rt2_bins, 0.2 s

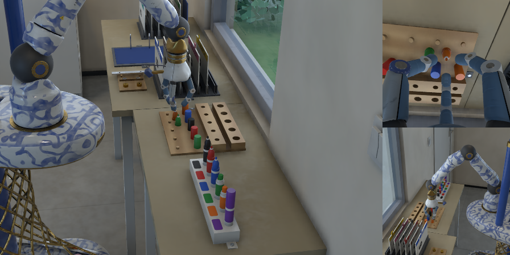R 389 294 60, 0 0 -100, 3 100 0, 35, tips 0 -25 146, 22 12 146, -22 13 147. Base. Camera 758 -1243 867, -18 85 -49, 98 22 3

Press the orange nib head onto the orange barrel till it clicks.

0 128 128 128 127 128 128 192 128 128 128 128 128 128 128 128 128 128 128 128
